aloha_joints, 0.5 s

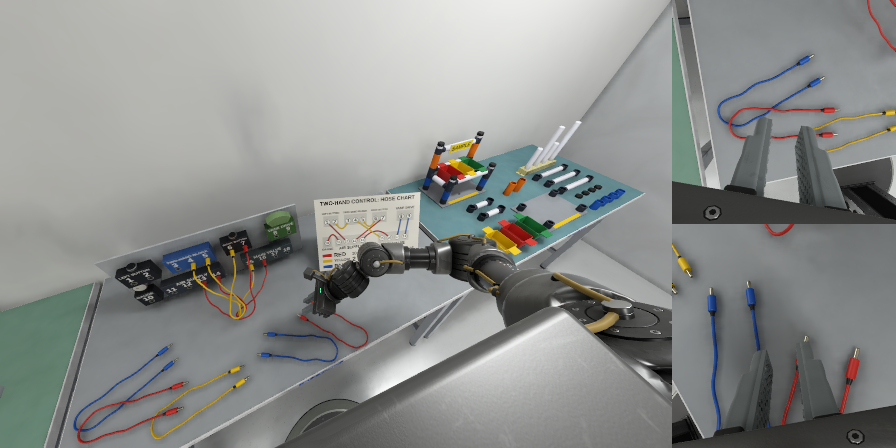R joints 43 34 -76 109 -42 -31 64, 440 -56 135, 24 57 -79, 92 -39 0, 20. L joints 11 99 -26 117 -50 3 99, 404 526 321, 34 -19 -92, -29 -95 9, 20. Torso joints 916. Base. Head -21 46. Camera 125 -28 811, 65 -26 -72, -37 -93 0
[0.199, 1.730, -0.453, 2.039, -0.875, 0.057, 1.736, 0.19, 0.757, 0.601, -1.325, 1.901, -0.731, -0.545, 1.117, 0.18, 0.916, 0.000, 0.000, 0.000, -0.375, 0.800]

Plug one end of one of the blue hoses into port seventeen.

[0.250, 1.978, -0.703, 2.043, -0.767, 0.209, 1.449, 0.19, 0.684, 0.341, -1.372, 1.650, -0.601, -0.622, 0.983, 0.18, 0.916, 0.000, 0.000, 0.000, -0.374, 0.800]
